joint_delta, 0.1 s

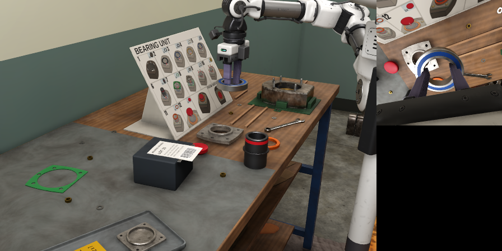R joints 38 109 -77 112 -68 95 51, 641 163 1004, 0 0 -100, 45 -89 0, 43. Torso joints 578. Base. Camera -386 851 1360, 82 -43 -38, -46 -89 0

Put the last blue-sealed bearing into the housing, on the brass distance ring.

R578485513504492517430517 B500500500
